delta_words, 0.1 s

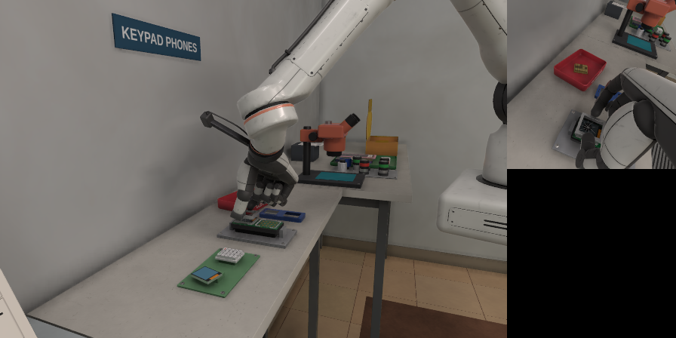R -22 265 732, -31 94 12, 39 1 92, 19, tips 24 39 155, 25 94 157, 9 64 89, -15 60 80, -31 59 72. Base. Camera 1070, 0 21 98, 100 2 0

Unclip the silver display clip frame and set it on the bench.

R up 5 away 1 close 15t501516494i501486494m500499500r500500500l501500500 B500500500
